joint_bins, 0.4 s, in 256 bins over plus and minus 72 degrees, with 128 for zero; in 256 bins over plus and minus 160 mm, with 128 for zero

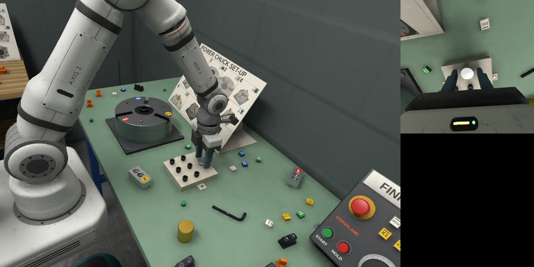R joints 10 25 121 0 34 1, 497 -78 901, 0 0 -100, -18 -98 0, 46. Torso joints 493. Base. Camera 29 -556 1474, 55 60 -58, 79 -61 12

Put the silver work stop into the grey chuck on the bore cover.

128 128 128 128 128 128 15 128 128 128 128
